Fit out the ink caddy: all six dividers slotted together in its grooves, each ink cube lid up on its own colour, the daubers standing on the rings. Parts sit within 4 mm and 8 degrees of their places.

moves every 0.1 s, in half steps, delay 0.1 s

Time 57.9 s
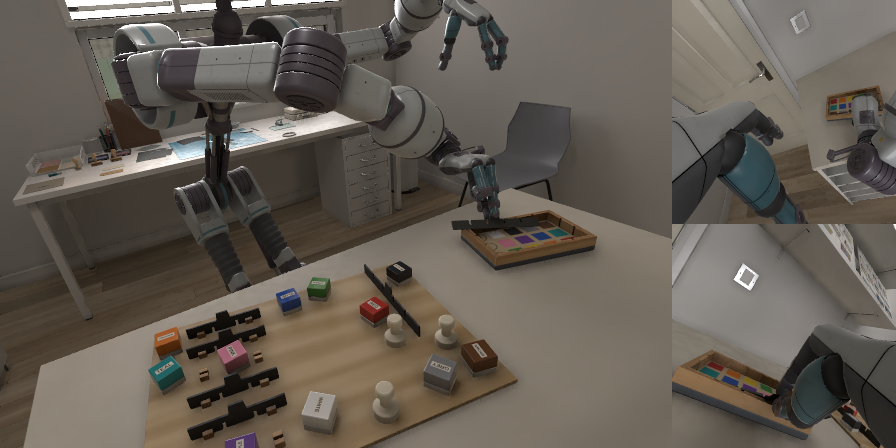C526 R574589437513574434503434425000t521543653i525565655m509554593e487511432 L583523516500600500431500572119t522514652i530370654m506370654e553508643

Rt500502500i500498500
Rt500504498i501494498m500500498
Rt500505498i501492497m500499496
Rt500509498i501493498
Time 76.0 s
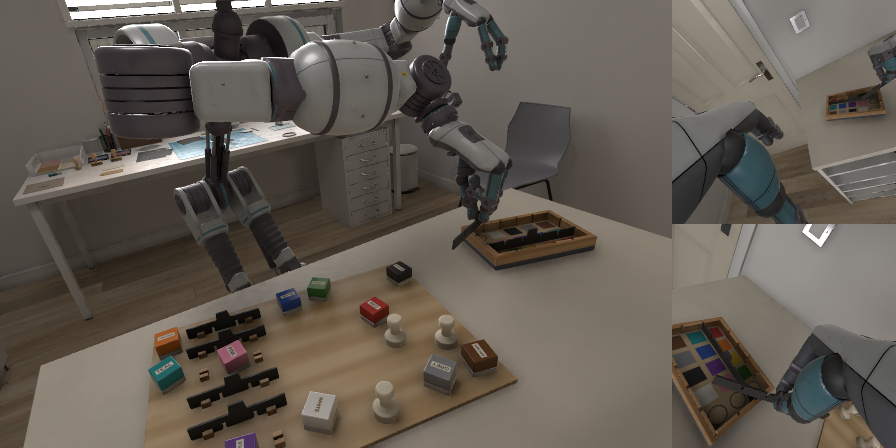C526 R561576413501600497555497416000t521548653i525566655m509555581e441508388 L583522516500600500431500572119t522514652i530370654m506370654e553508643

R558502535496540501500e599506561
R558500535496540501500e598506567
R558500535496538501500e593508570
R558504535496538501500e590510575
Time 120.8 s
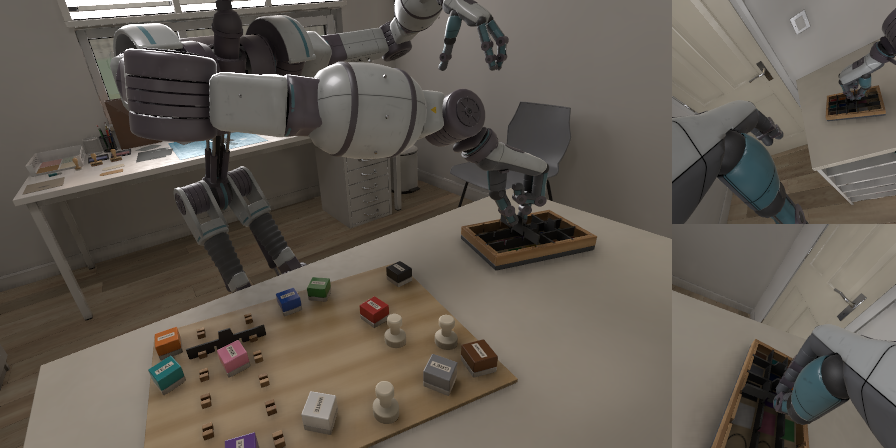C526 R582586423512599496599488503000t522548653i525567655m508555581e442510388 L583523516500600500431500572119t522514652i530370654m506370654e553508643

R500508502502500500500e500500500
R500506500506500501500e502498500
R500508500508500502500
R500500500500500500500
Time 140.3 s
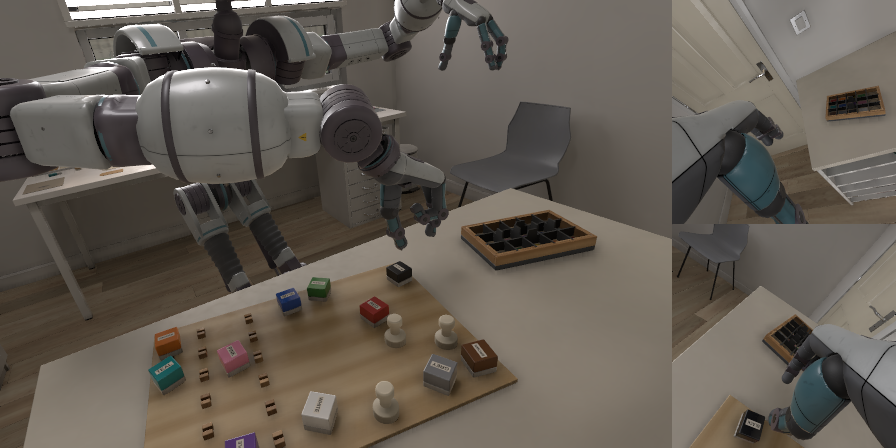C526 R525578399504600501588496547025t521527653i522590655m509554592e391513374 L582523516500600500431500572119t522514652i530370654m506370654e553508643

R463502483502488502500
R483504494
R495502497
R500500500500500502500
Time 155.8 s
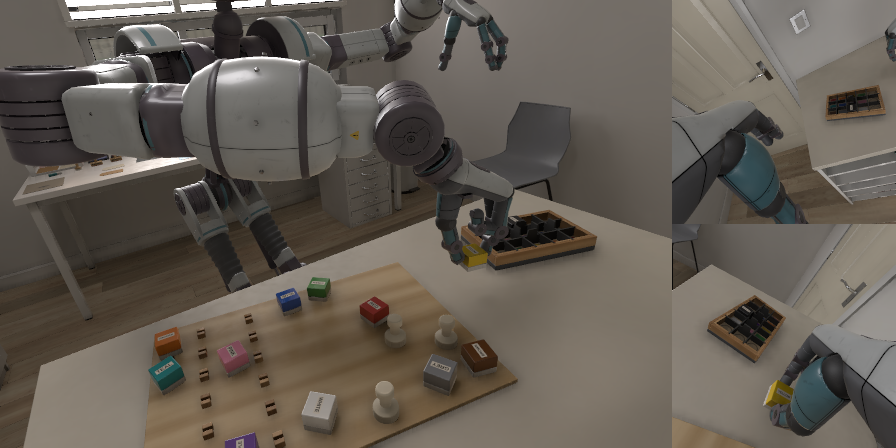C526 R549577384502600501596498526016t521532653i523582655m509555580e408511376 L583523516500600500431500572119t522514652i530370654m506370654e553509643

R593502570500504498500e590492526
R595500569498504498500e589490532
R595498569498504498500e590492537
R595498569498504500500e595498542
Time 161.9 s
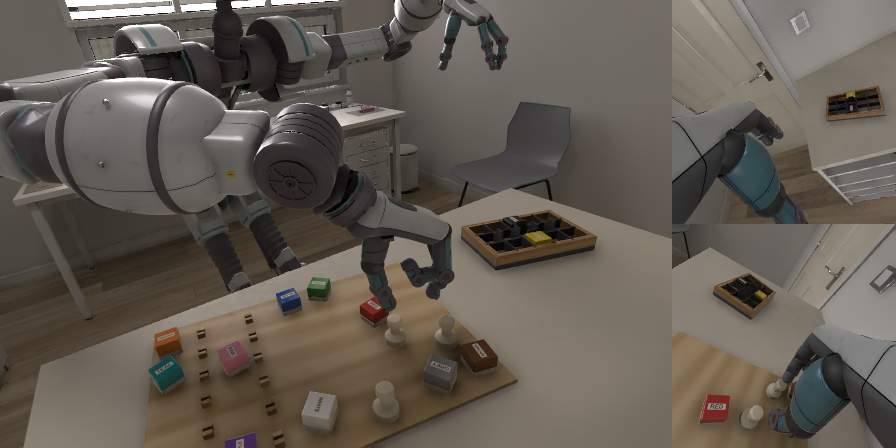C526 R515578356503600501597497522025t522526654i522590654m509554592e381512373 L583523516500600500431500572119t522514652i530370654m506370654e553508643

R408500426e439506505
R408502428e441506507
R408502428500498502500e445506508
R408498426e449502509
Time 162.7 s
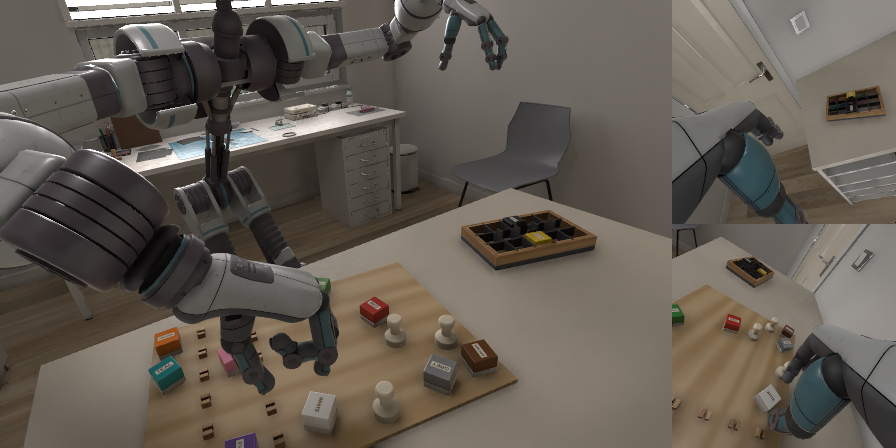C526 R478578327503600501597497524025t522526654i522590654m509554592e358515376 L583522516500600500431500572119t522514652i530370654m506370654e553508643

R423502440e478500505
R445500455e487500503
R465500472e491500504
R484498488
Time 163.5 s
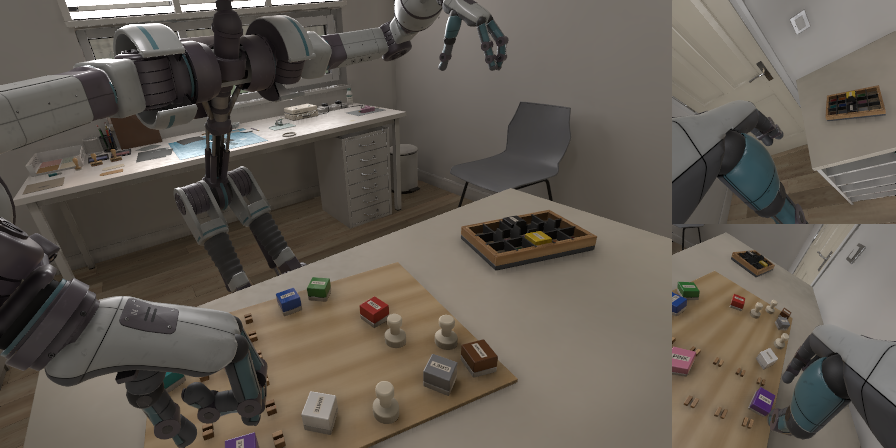C526 R463578315503600501597497525025t522526654i522590654m509554592e353516378 L583523516500600500431500572119t522514652i530370654m506370654e553508643

R502506500
R503512505
R506526508
R510542512
R510554510500498500500
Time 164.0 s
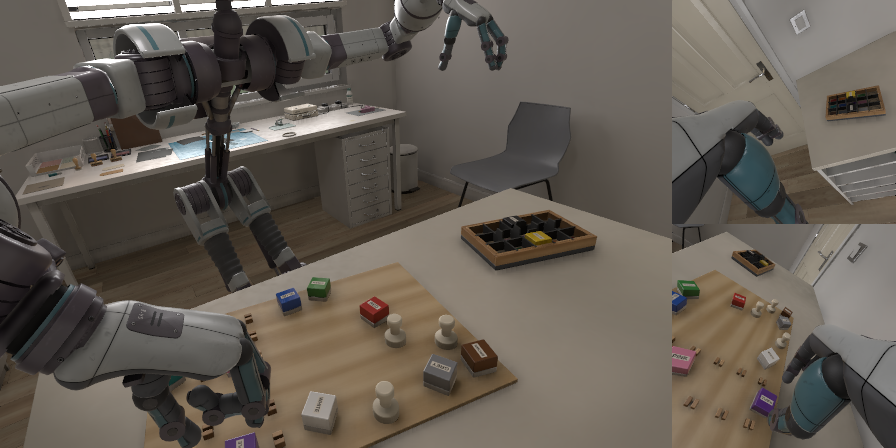C526 R464581316503600501597497524025t522526654i522590654m509554592e353517378 L583522516500600500431500572119t522514652i530370654m506370654e553508643

R505556507
R502546502t499504499i500498500
R500534502t499506499i500496500e502506500
R500518500t500505500
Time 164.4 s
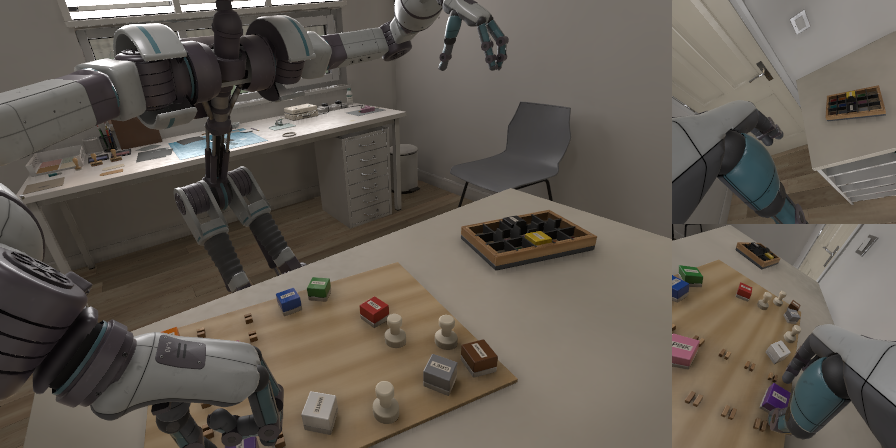C526 R465591317503600501597497525025t522527653i522590654m509554593e354521378 L583523516500600500431500572119t522514652i530370654m506370654e553508643

Rt500503500i500496500
Rt500503500i500496500
Rt500504500i500496500
R500500500i500499500
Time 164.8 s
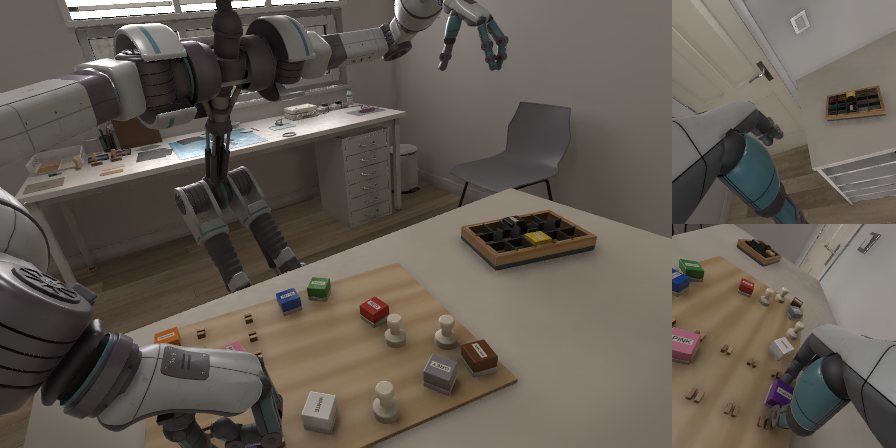C526 R465593317503600501597497525016t521533653i523585655m509554592e355521378 L583523516500600500431500572119t522514652i530370654m506370654e553508643

Rt500501500i500498500
Rt501504499i501495499m500500496
R500498500
R500488500t500506499i501493499m500500496
R502472500m500500496
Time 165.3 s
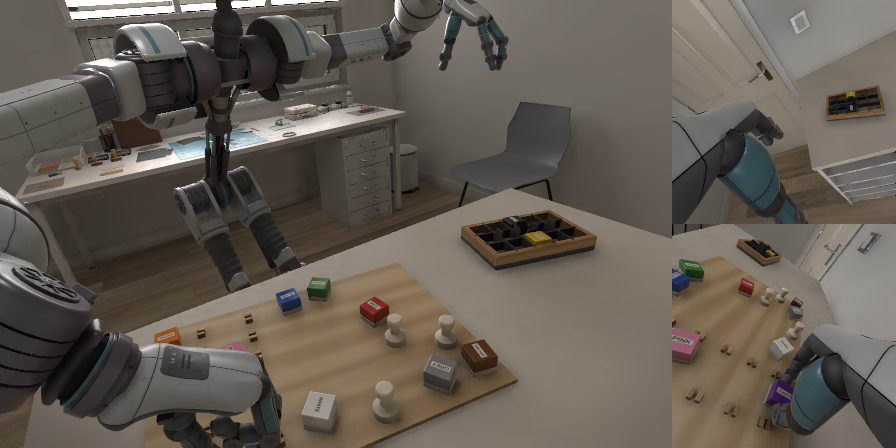C526 R465593317503600501597497525015t522533653i523584655m509554589e355521378 L583523516500600500431500572119t522514652i530370654m506370654e553508643

R503446503m500500496
R512426511m500500496
R536430531t501506499m500500496e503470497
R563450555e513476495
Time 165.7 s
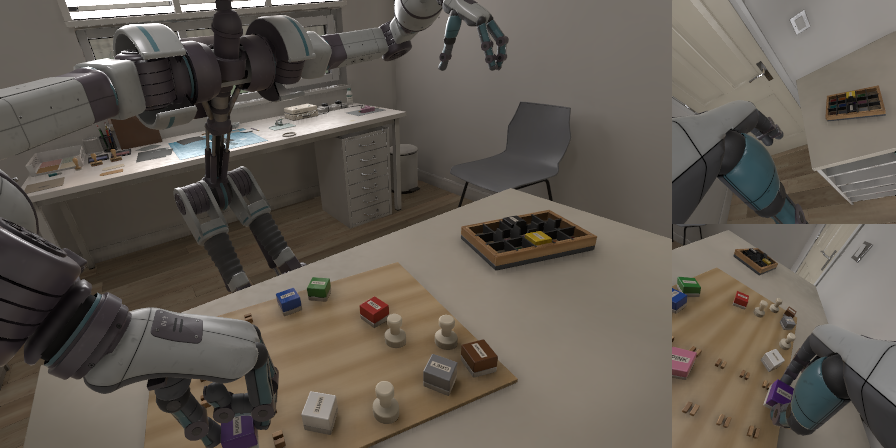C526 R466582318503600501597497525015t521533653i523583655m509554584e353518378 L583522516500600500431500572119t522514652i530370654m506370654e553508643

R583474570502502500500m500501497e524486493
R588490573e530492492
R588500575e537496492
R586500575e539496492
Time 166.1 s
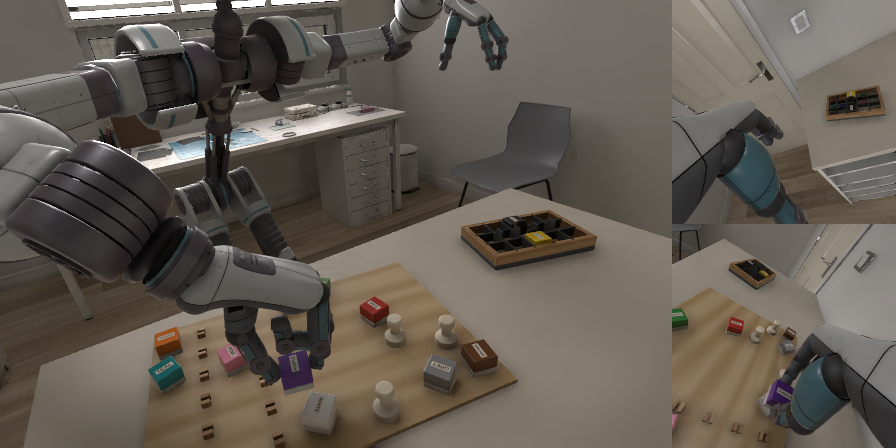C526 R485577334502600501597498524016t521533653i523583655m509555581e360514376 L583523516500600500431500572119t522514652i530370654m506370654e553508643

R586498575e541496493
R586500575e547496492
R588500575e551496493
R590498575500502498500e555494494
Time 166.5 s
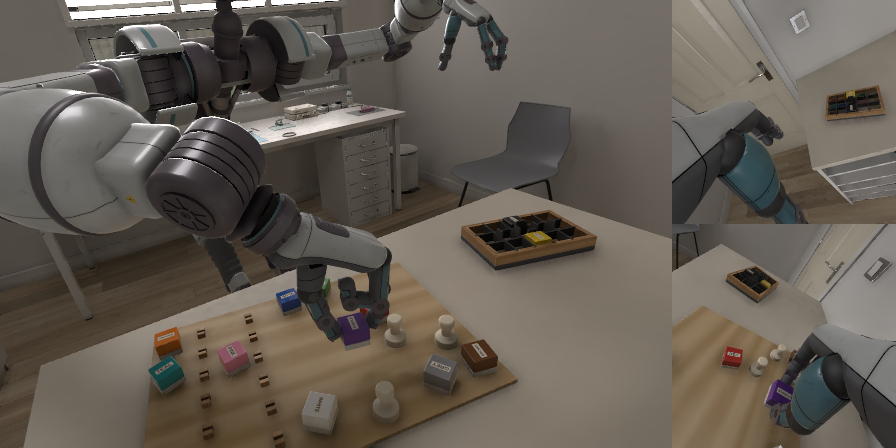C526 R502577349502600501597498524016t521533653i523583655m509555581e369513374 L583522516500600500431500572119t522514652i530370654m506370654e553508643

R587502577e559494495
R585500577e558492497
R586500575e564492498
R586498575e570492499
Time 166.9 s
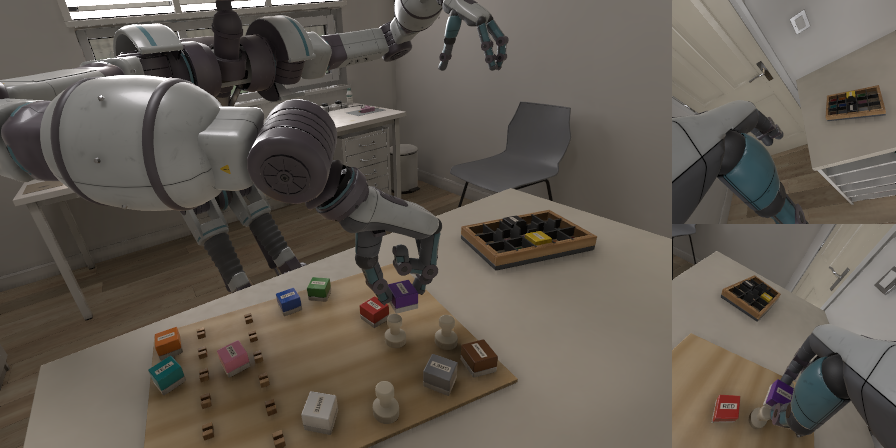C526 R519577365502600501597498523016t521533653i523583655m509555581e382512373 L583523516500600500431500572119t522514652i530370654m506370654e553508643

R588498575e573490502
R588500575e575492505
R588500575498502498500e576492507
R585500577e580492510
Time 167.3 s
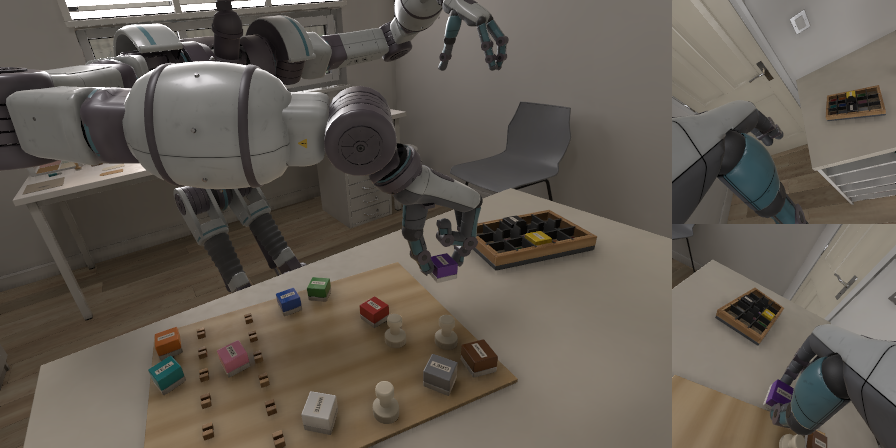C526 R535577378502600501597498523016t521533653i523583655m509555581e394510374 L583523516500600500431500572119t522514652i530370654m506370654e553508643

R586498575e581488514
R586498575e586490517
R588500575e587492522
R588502575e586496526
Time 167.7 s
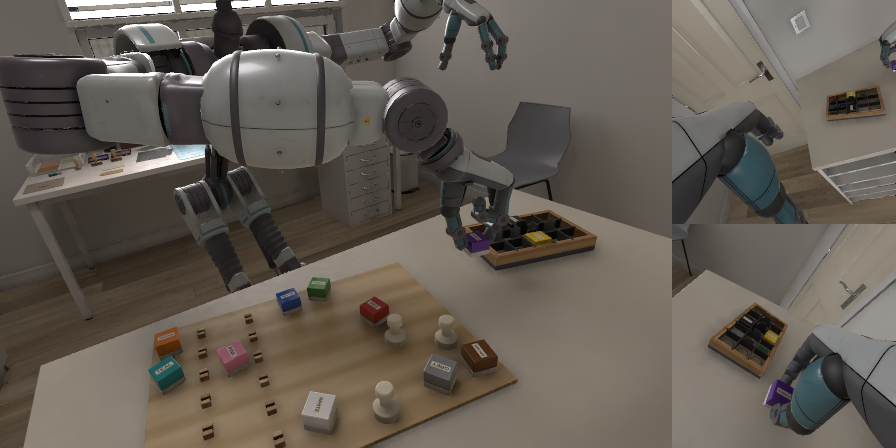C526 R552577393502600501597497522016t521533653i523583655m509555581e411508377 L583523516500600500431500572119t522514652i530370654m506370654e553508643

R588498575500502498500e586490529
R586500575e587496532
R585502577e588500536
R586502575e587502540
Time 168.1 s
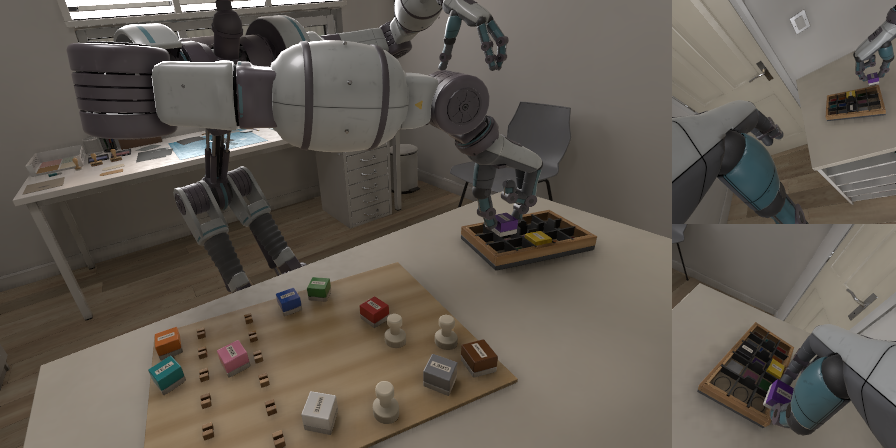C526 R570577409502600501598497521016t521533653i523583655m509555581e430507382 L583523516500600500431500572119t522514652i530370654m506370654e553508643

R579504567e581496543
R567516558
R543522536
R518528518
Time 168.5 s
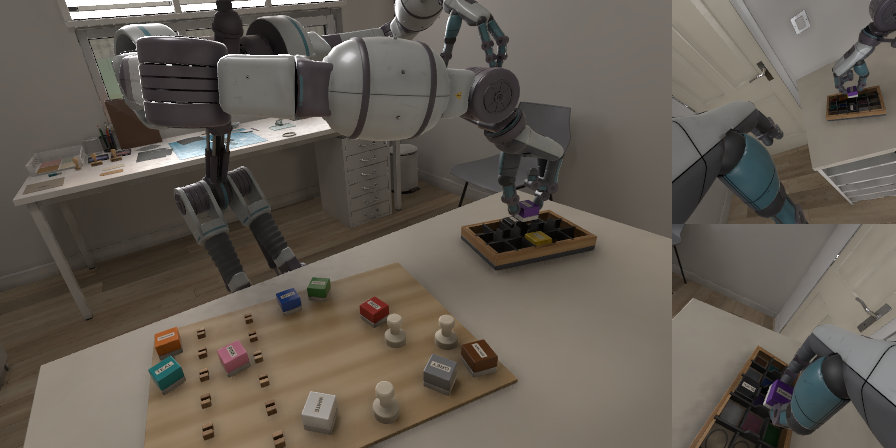C526 R585579422502600501598497521016t521533653i523583655m509555581e446507391 L583522516500600500431500572119t522514652i530370654m506370654e553508643

R503518503
hold
hold
R498500500
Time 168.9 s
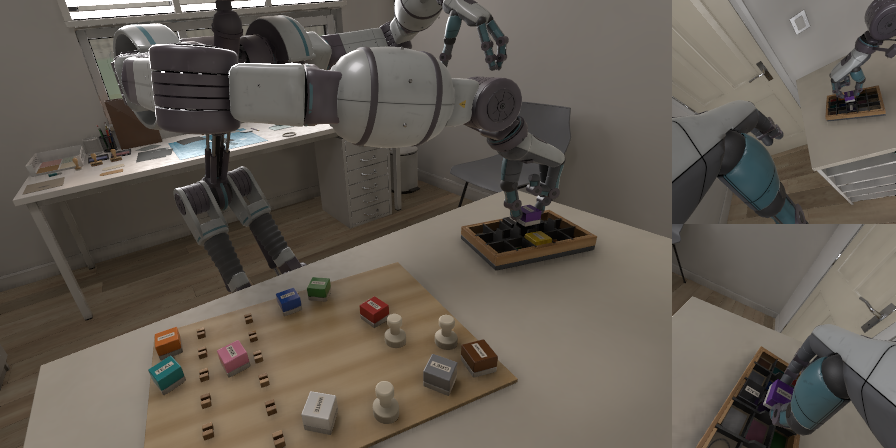C526 R586582423503600501598497521016t521533653i523583655m509555581e449510393 L583523516500600500431500572119t522514652i530370654m506370654e553508643

hold
R500502498500502500500
R500506498500504502500
R500508498
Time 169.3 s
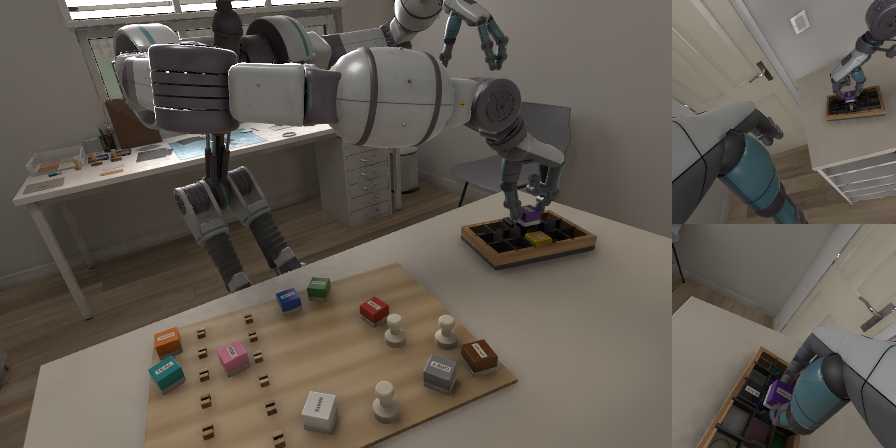C526 R586582423503600501598497520016t521533653i523583655m509555581e449510392 L583523516500600500431500572119t522514652i530370654m506370654e553508643

R500510498500502502500
R500510498
R500510500
R500510500
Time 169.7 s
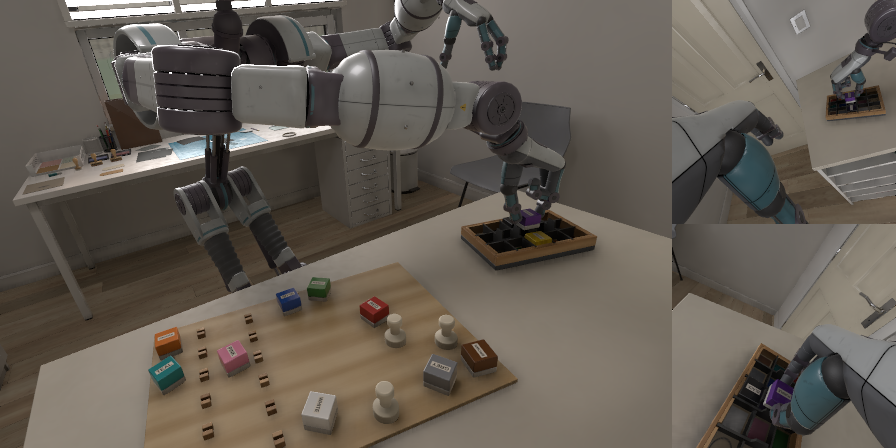C526 R586584423502600501598498519016t521533653i523583655m509555581e450510393 L583523516500600500431500572119t522514652i530370654m506370654e553508643

R500512500
R500510500
R500510500
R500506500
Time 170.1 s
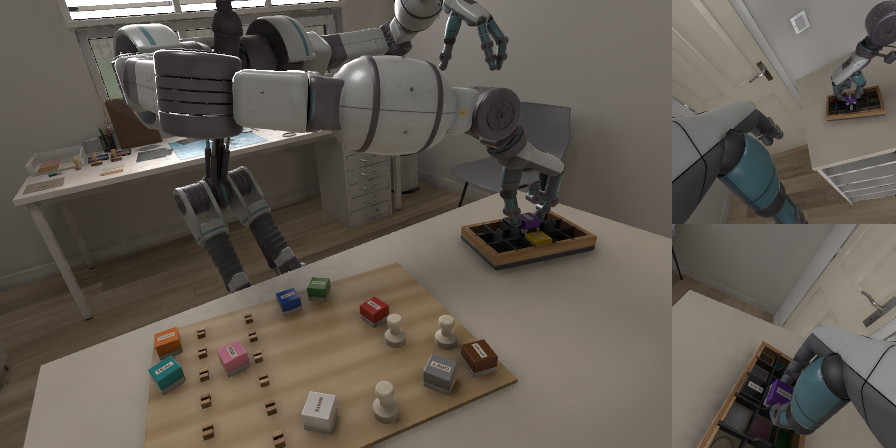C526 R586586423502600501598498519016t521533653i523583655m509555581e450511393 L583523516500600500431500572119t522514652i530370654m506370654e553508643

hold
hold
R500500500t501504499i500496499
R500502500t500502500i500499500
Rt500499500i500501500
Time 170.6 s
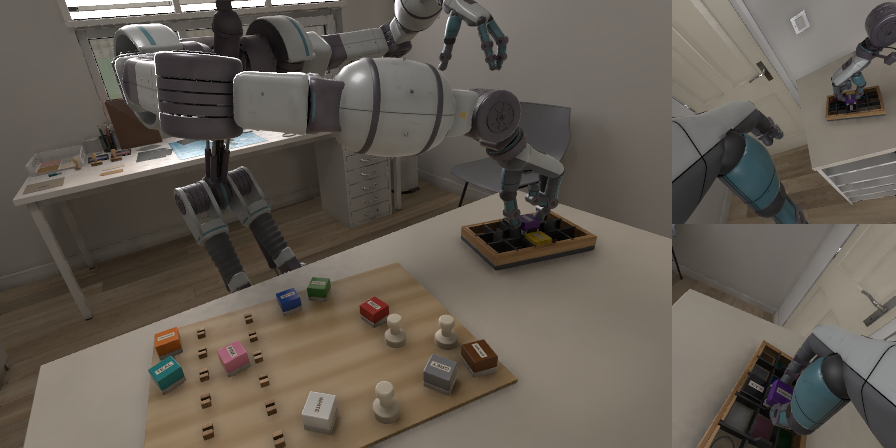C526 R586587423502600501598498519016t521533653i523584655m509555581e450512393 L583523516500600500431500572119t522514652i530370654m506370654e553508643

hold
Rt500499500i500501500
R500498500t500499500i500501500
R500488500t500497500i500503500e502486500
R497474497t500494500i499505500m500499504
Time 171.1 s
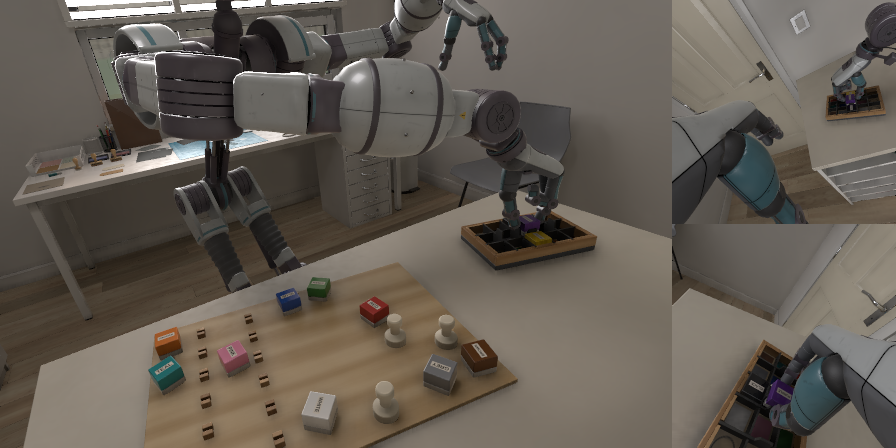C526 R586586423502600501598498519019t521531654i523586655m509555581e450511393 L583523516500600500431500572119t522514652i530370654m506370654e553508643

R476458488500504500500m500499507
R448452476500510500500t500497500m499500507
R420462464500514500500m499500507e423454458
R401482455500516500500i500499500m500500503e410460455
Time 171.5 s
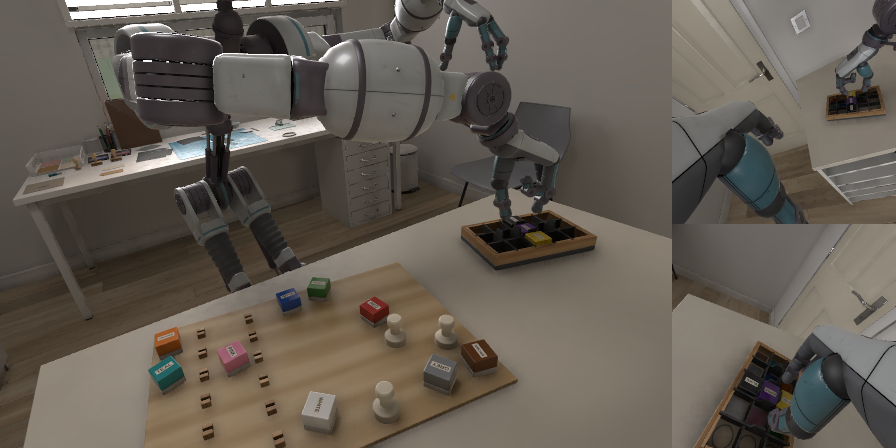C526 R577578418502600500599498513026t521526654i522591655m508555589e441504388 L583523516500600500431500572119t522514652i530370654m506370654e553508643

R392496451502518502500m500500503
R392500451502518502500m500500503
R392502451502518502500e395486464
R394502452500518500500e396484470
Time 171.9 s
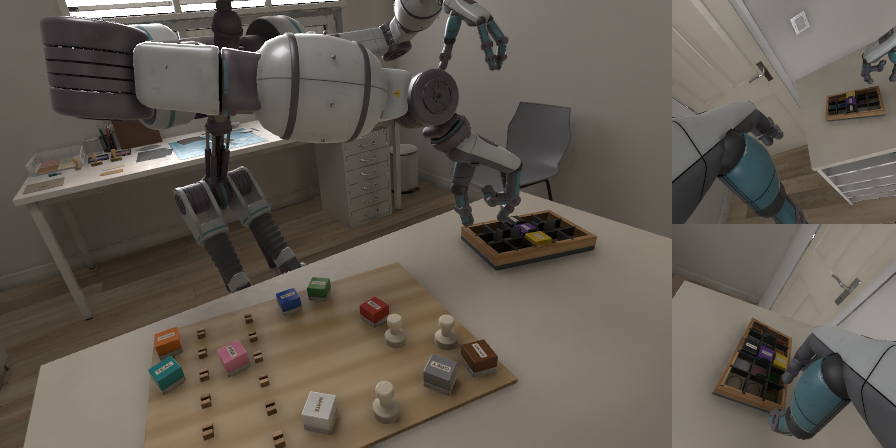C526 R559577410502600500600498502025t521526654i522590655m509554592e425500381 L583523516500600500431500572119t522514652i530370654m506370654e553508643

R394500452500518500500e393492474
R392502451502518502500e394494480
R392504451502518502500e393498484 Le503504497
R396496450500518502500e390494490
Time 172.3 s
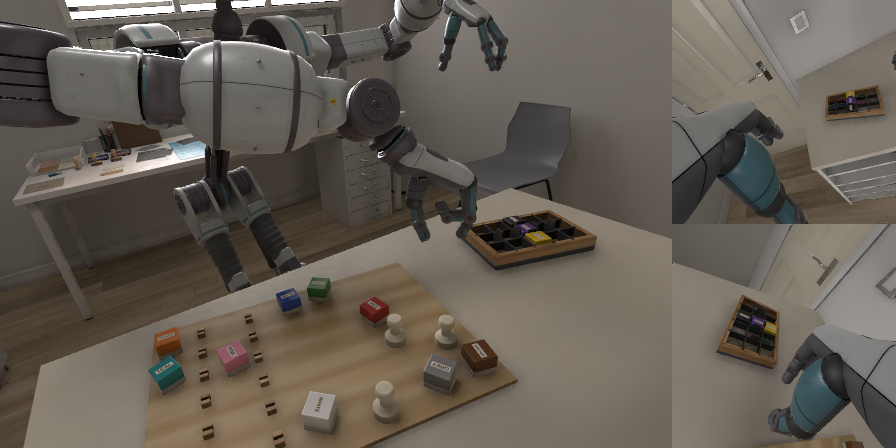C526 R537578399502600500599498489025t521526654i522590655m508554593e403499375 L583522516500600500431500572119t522514652i530370654m506370654e553508643

R392508453502518502500e391508492 Le505512495
R396494450500518500500e387498499
R390506451502518502500e390508504 Le505512495
R395496448500518502500e393504509
